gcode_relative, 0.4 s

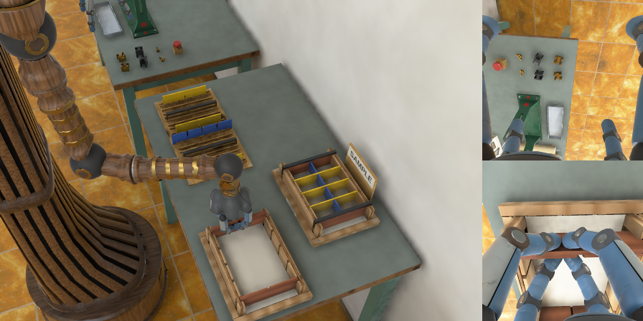R 496 -451 81, 2 0 -100, 71 -70 2, 15, tips 0 -17 177, 15 -2 178, -2 17 178, -16 3 178. L 324 558 281, 8 -1 -100, -65 -76 -4, 195, tips 0 110 179, 110 0 179, 0 -110 179, -110 0 179. Base. Camera 183 -1350 1487, 23 61 -76, 94 -35 0

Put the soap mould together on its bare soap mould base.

T1 G91 G1 X0.5 Y0.1 Z-22.1 A0.0 B0.2 C0.0 S0.0
